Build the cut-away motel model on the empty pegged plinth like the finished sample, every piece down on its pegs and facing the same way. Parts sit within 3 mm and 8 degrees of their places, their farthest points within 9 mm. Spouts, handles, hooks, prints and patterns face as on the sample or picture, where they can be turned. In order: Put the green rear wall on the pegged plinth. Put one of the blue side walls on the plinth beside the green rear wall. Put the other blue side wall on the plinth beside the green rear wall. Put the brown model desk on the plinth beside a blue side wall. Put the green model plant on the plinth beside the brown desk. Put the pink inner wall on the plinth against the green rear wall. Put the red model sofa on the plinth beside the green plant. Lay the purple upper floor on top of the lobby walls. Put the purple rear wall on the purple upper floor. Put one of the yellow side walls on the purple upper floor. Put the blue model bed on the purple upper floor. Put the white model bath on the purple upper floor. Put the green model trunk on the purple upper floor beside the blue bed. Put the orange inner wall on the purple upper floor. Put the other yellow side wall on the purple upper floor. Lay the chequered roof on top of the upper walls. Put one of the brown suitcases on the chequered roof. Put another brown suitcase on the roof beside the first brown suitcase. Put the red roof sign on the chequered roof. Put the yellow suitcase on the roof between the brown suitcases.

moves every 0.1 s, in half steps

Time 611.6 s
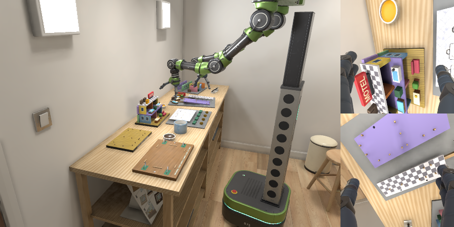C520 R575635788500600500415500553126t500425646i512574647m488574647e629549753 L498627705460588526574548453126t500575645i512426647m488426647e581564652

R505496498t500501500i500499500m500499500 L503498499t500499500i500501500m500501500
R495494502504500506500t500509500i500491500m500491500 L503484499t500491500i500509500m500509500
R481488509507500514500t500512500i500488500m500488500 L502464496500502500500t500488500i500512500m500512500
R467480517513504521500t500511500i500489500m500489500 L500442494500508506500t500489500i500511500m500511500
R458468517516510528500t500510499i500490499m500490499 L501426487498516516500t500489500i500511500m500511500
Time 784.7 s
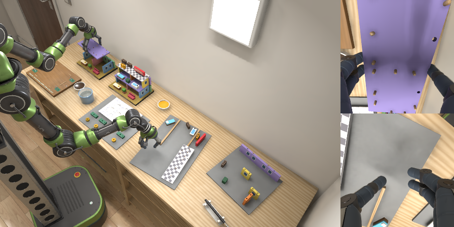C550 R471822466500600500400500509036t500473646i512526647m488526647e373775436 L364806658500600499570501572099t500557646i512442647m488441647e316762568

L478612514502490500500
L488594504
L496570500
L498540498
hold
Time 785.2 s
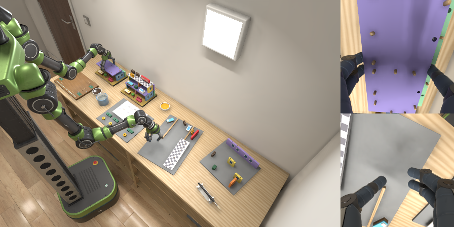C550 R471822466500600500400500509036t500473646i512526647m488526647e373775436 L362822659500600500568501574099t500557646i512442647m488441647e315762567

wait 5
L500496498
hold
hold
L508498508
L516500518498500498500
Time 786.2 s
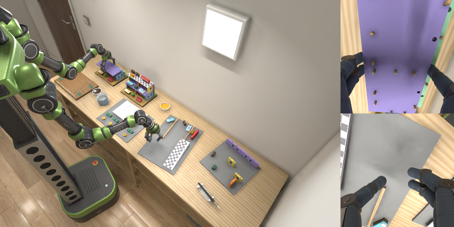C550 R471822466500600500400500509036t500473646i512526647m488526647e373775436 L363823660500600500568500574099t500557646i512442647m488441647e315762568

L522500524
L522500524498498498500
L514504514
L506506506
L500506500
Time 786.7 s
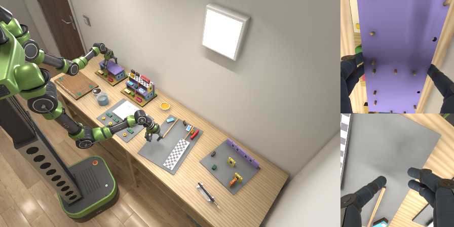C550 R471823466500600500400500509036t500473646i512526647m488526647e373775436 L366824664501600498567501574099t500557646i512442647m488441647e318757573

hold
L498504498
L498506498
L498512496
L498512496
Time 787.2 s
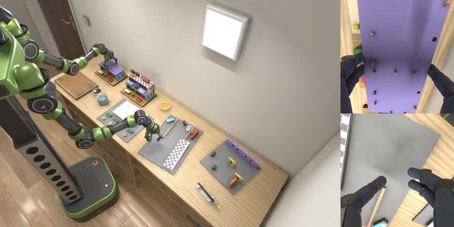C550 R471823466500600500400500509036t500473646i512526647m488526647e373775436 L366826664501600499567501574099t500557646i512442647m488441647e318757574

L498514496
L498512496
hold
hold
L498506496
hold
